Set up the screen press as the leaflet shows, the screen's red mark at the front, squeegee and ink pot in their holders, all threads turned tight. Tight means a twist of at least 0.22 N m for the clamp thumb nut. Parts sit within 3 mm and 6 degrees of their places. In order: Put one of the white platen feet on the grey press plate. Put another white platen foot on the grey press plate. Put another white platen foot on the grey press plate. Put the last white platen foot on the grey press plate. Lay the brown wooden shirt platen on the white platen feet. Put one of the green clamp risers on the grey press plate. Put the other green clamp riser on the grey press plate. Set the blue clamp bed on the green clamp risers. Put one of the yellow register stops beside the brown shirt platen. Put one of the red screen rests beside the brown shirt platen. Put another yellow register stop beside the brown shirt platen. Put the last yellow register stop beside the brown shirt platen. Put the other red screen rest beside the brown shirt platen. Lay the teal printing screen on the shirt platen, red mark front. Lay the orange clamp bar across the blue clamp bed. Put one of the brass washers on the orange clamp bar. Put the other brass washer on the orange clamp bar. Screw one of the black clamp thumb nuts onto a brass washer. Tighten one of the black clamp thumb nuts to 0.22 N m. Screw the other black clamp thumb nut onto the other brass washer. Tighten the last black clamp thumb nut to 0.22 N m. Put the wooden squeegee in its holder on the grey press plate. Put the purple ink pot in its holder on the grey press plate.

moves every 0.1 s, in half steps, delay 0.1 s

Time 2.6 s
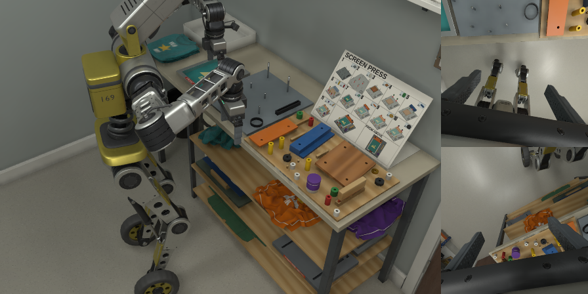C542 R501736530500600500468500595110e453692478 L489738626500600500532500405110e461693692

hold
R500506500 L500506500
R500520500e500518500 L500520500e500518500
R500534500e500536500 L500534500e500536500
R500540500e500544500 L500540500e500542500
R500532500e500534500 L500532500e500534500
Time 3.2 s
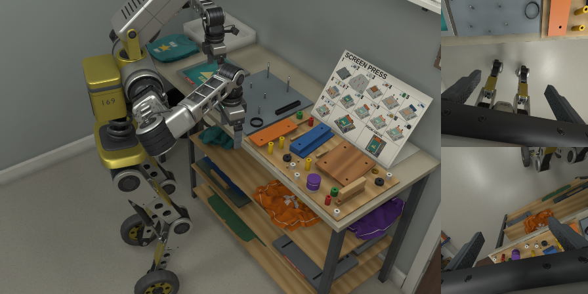C542 R501741531500600500468500595110e453696478 L489743626500600500532500405110e461696692

R500516500e500518500 L500516500e500518500
hold
hold
hold
hold
B500500499
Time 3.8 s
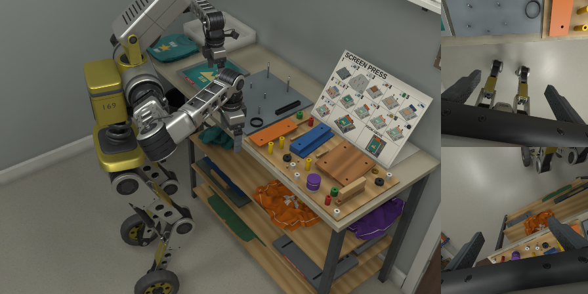C542 R501744530500600500468500595110e453700478 L489746626500600500532500405110e461701692

B500500493
B500500484
B500500474
R500500498 L500500498 B500500464
B500500455
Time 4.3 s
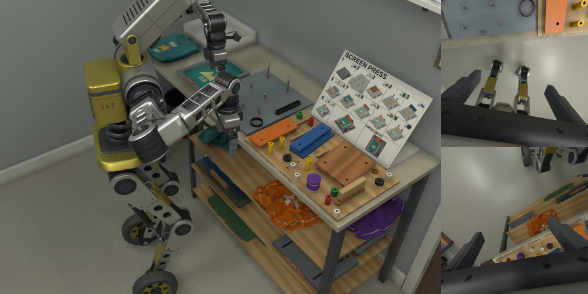C542 R497744525500600500473500596110e448700476 L491746621500600500527500404110e465701689

B500500448
B500500441
R498500498 B500500434
L500500498 B500500428
B500500424
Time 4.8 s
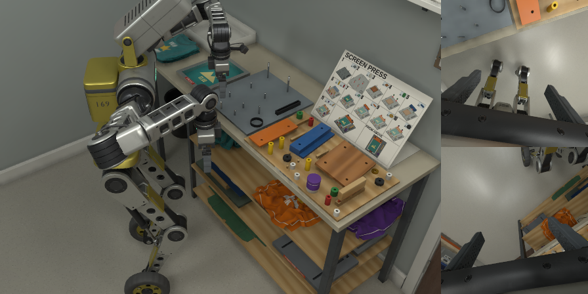C542 R480744508500600500494500600110e423700471 L494746603500600500506500400110e483701676

B500500421
B500500419
B500500418
B500500418
B500500419
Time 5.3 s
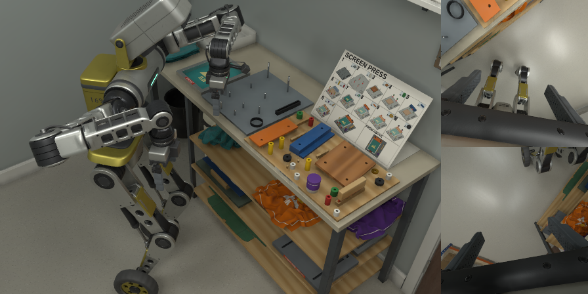C542 R451744491500600500524500597110e386701473 L493746577500600500476500403110e503701651

B500500421
B500500425
B500500431
B500500437
B500500443
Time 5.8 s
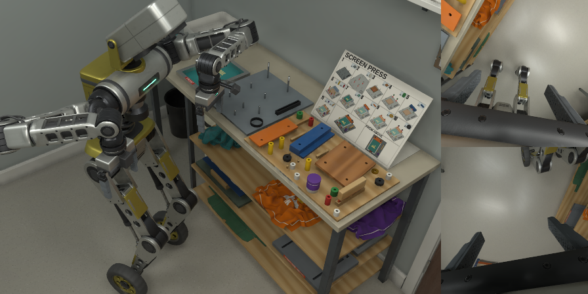C542 R420744483500600500550500587110e352701484 L484746555500600500450500413110e515701622

B500500450
B500500459
R502500500 B500500468
L502500502 B500500477
B500500487
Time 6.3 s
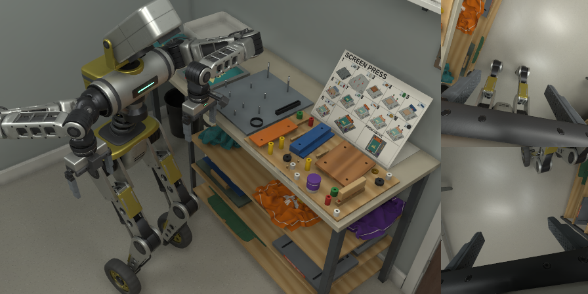C542 R403744483500600500563500578110e333700496 L477746544500600500437500422110e518701603

R502502500 B502500495
B508500500
R502500500 B519500501
B531500500
B541500499
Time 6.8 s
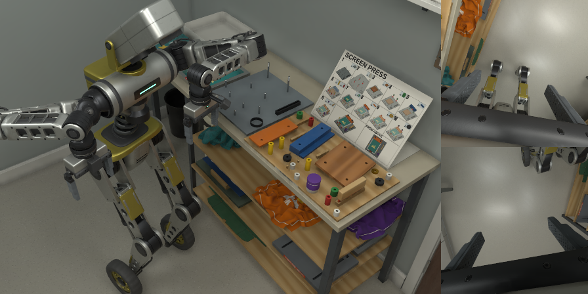C542 R404744481500600500564500577110e334700495 L479746541500600500436500423110e521701599

B550500499
B557500500
B562500500
B566500499
B567500499
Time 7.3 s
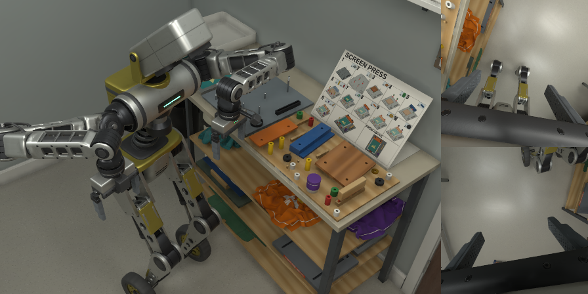C542 R428744461500600500564500577110e355700478 L503746521500600500436500423110e542701581

B566500500
B563500500
B559500499
B553500499
B544500500
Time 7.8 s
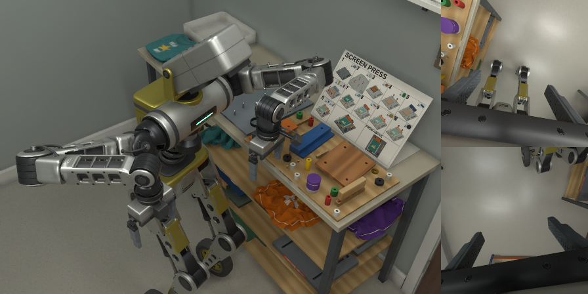C542 R453744439500600500565500576110e381700456 L529746498500600500436500424110e568701558

B534500500
B524500500
B513500500
hold
hold
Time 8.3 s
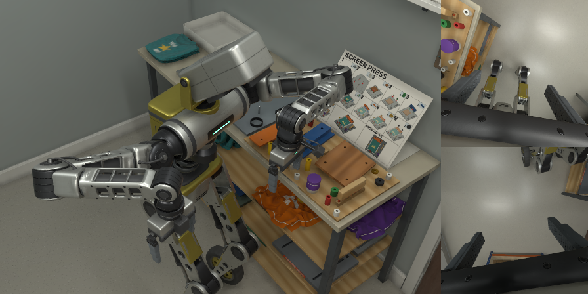C542 R464744430500600500564500576110e394700445 L540747489500600500436500424110e581701547

hold
hold
hold
hold
hold
L523512513500490500460
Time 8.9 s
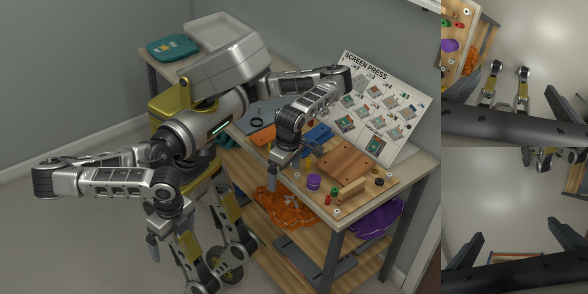C542 R464744430500600500564500576110e394700445 L539746490500600500436500424110e581701548

L549524528500478500460
L569534542500468500460
L578538549500462500460
L582542550500462500463
L584542549500462500500
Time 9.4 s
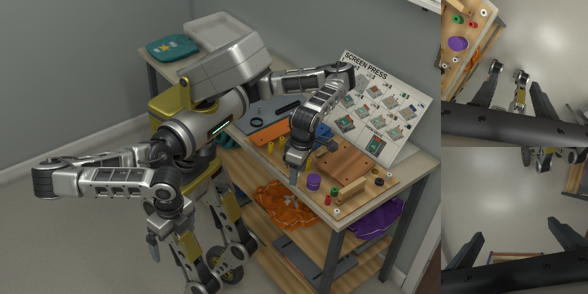C542 R464744430500600500564500576110e394700445 L552753498500600500453500412040e587706560

L584542549500462500500e513524579
L584540549502460500500
L583540552502460500500
L583542552500460500500
L584542549500462498500
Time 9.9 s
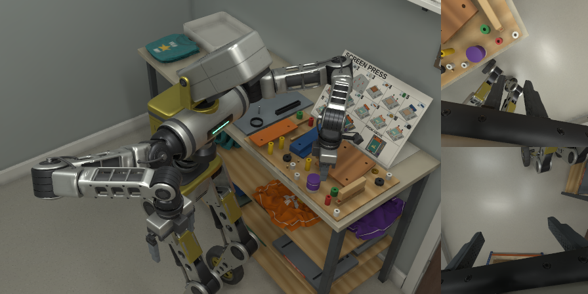C542 R464744430500600500564500576110e394700445 L575764511499600500488500401032e591713581

L584542549502462498500
L584540549500462500500
L582540550500462500500
L582542550500462500500e491510535
L584542549500460498500
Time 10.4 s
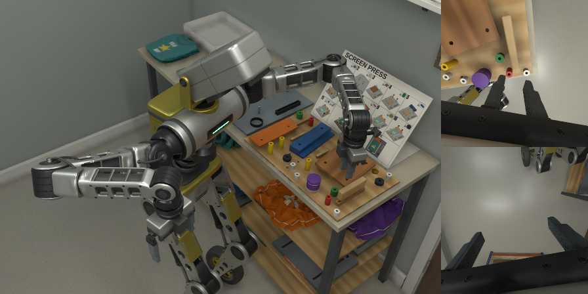C542 R464744430500600500564500576110e394700445 L598775524499600500524500403032e589720596

L584540549500460498500
L582540550502462500500
L582540550502462500500
L584542549500462498500
L585542551500462498500
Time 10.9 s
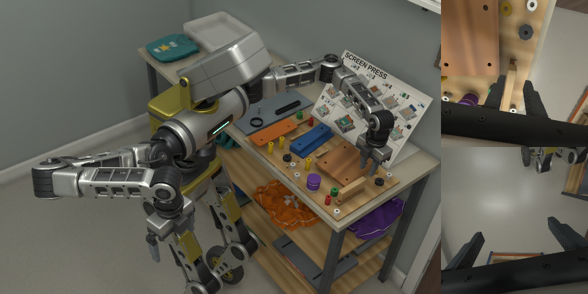C542 R464744430500600500565500576110e394701445 L620786537499600500557501418032e588724601

L582540550500462498500
L577538545500464500500
L570534540500466500500
L553526529500474498500
L535518519500484498500
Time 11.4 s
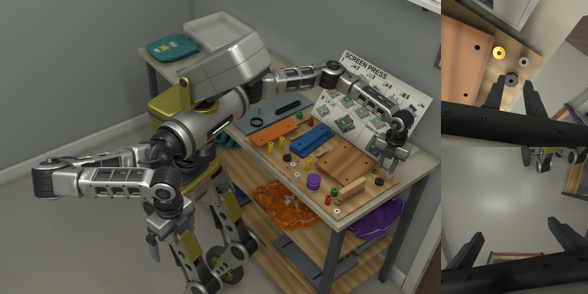C542 R464744430500600500564500576110e394701445 L641797550499600500581501442032e589729597

L518508508
hold
hold
hold
L500524500500498500500
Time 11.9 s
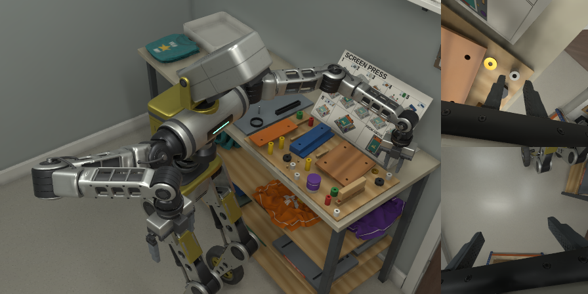C542 R464744430500600500564500576110e394701445 L646799553500600500585500448032e590730595

L500546500
L500550500
L500538498
L500522500
hold
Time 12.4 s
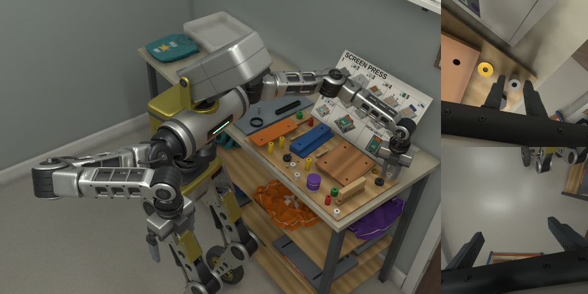C542 R464744430500600500564500576110e394701445 L646809553500600500586500449032e590734593

hold
L500500500500500498480
hold
hold
hold
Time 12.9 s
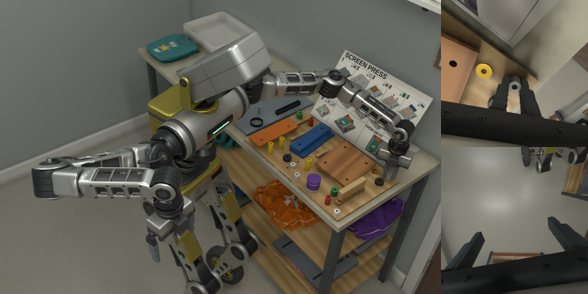C542 R464744430500600500564500576110e394701445 L646810553500600500586500448019e590734593

L500494500
L498470500
L495446507e496470521
L480434531502496502500
L464438553500494502500
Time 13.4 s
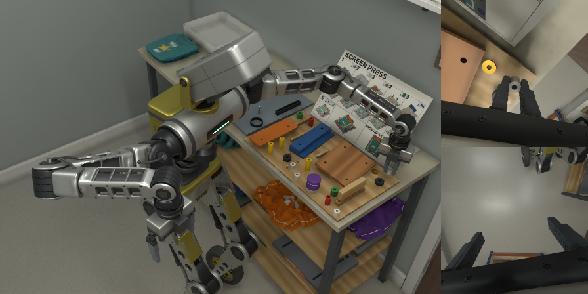C542 R464744430500600500564500576110e394700445 L645802554501600500586499449018e589731596

L451460574500494500500
L444480584500492500500
L441494588500492502500
L441498586500492502500
L441500588500492502500
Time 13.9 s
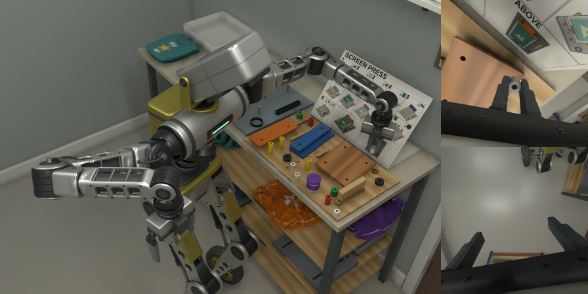C542 R464744430500600500564500576110e394700445 L632794575501600500589500455018e579727619

L441500588500492502500
L441502588500492500500
L441502586500490500500
L441500586500490502500e417506553
L443500588500492502500e418508546
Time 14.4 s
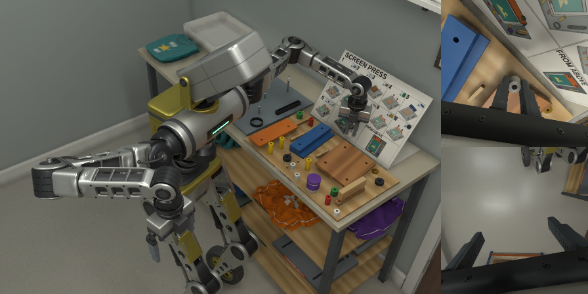C542 R464744430500600500564500576110e394700445 L618794596501600500592499461018e560727638

L443500588500492500500e415506541
L441500586500492500500e411498535
L441500586500492502500e412498529
L441502586500492502500e417498522
L446504581500492502500e421498515
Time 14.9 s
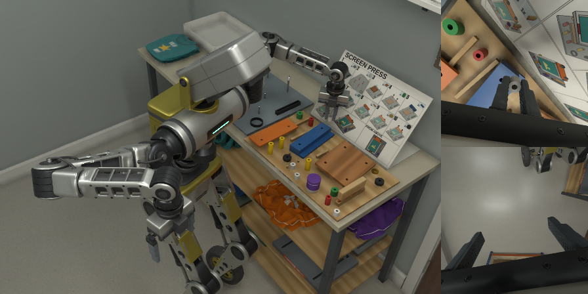C542 R464744430500600500564500576110e394700445 L601794622500600500595500469018e537728649

L452506574500492500500e435498510
L465512555e456500503
L479516533502496500500e476502501
L493510514e492502500
hold
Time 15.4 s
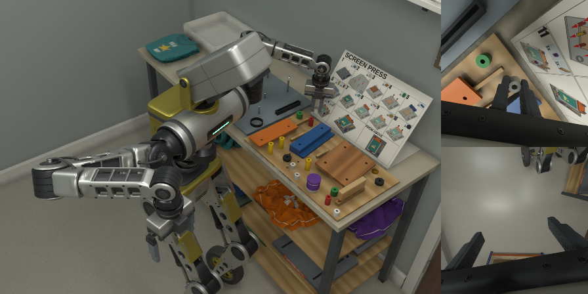C542 R464744430500600500565500576110e394701445 L591797636500600500597500474018e522728651

hold
hold
B500500501
B500500509
B500500523
L498502502 B500500539
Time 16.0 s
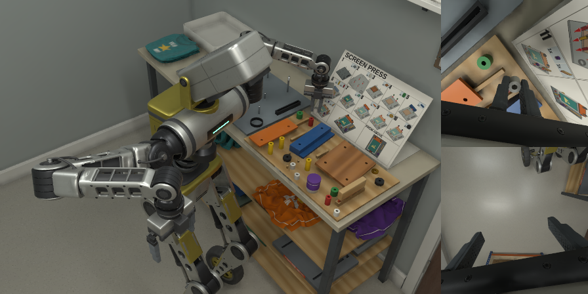C542 R465744430500600500564500577110e395700444 L590797638500600501597500475018e521728652

R502500500 B500500553
L498500502 B500500563
L498500500 B500500568
L498500500 B500500570
B500500567
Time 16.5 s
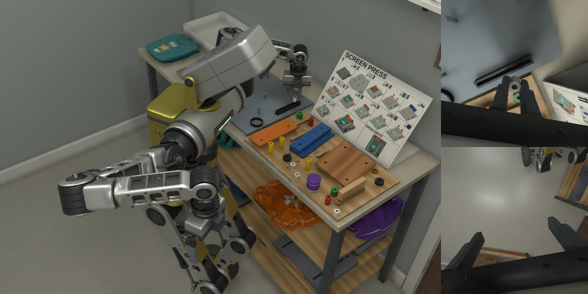C542 R487744431500600500547500588110e416700431 L569797659500600501600500495018e498728659

B500500560
B500500548
L502500500 B500500534
B500500518
L502500498
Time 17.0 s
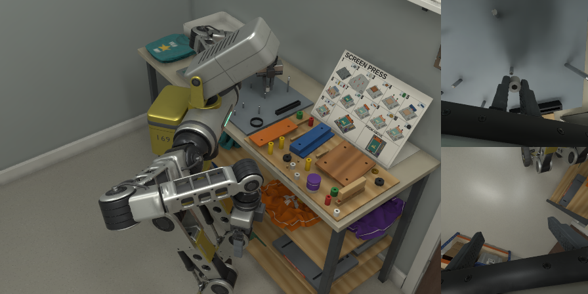C542 R509744436500600500529500596110e440700422 L543797676500600501599500515018e474728662

R498500500 L503500497
hold
hold
hold
L498508500
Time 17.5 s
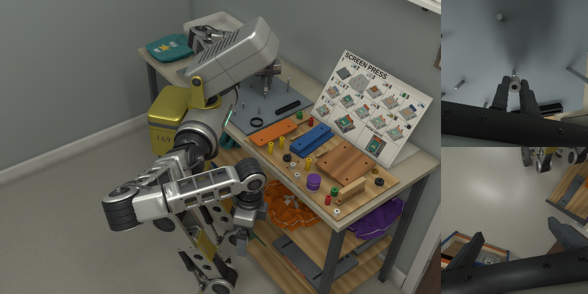C542 R510744437500600500528500596110e441700421 L543797677500600501599500516018e473728662

L498516502
L498520502
L500518500
L500516500
L500514500
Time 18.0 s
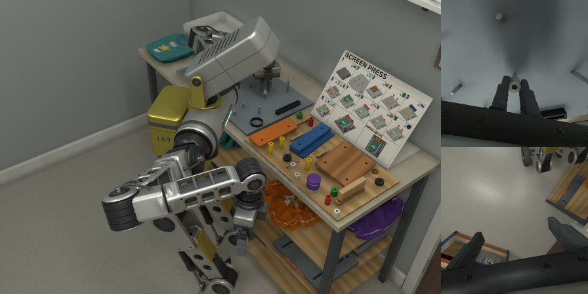C542 R510744437500600500528500596110e441700421 L542801677500600501599500516018e474728662

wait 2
L500500500
hold
L500502500
L500514500
L500526500
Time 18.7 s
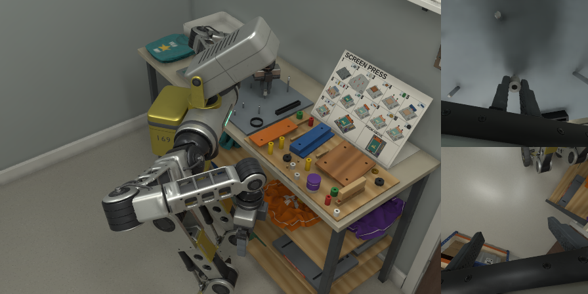C542 R510744436500600500528500596110e441700421 L542803677500600501599500516018e474728662

L500528500e504510501
L500522500
L500512500
L500504500500500500510
L500502500
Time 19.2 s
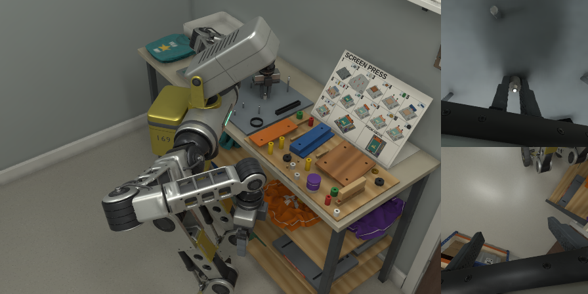C542 R510744436500600500528500596110e441700421 L542809677500600501599500516018e475730663

hold
hold
L500494500
L500470500
L501444496500502500500
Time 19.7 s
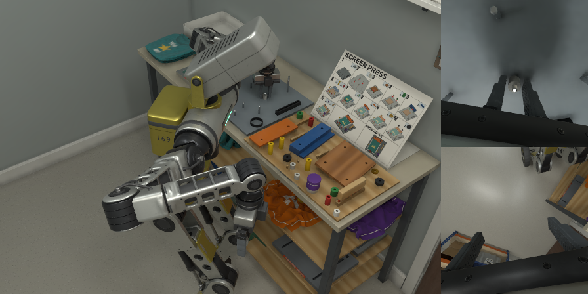C542 R510744437500600500528500596110e441700421 L542808677500600501599500516028e475730663

L508430470500512500500e489490496
L516434439500522500500e491492498
L521458416500530500500e509494502
L524482403500536502500e520496508
L529496396500538502500e536498513
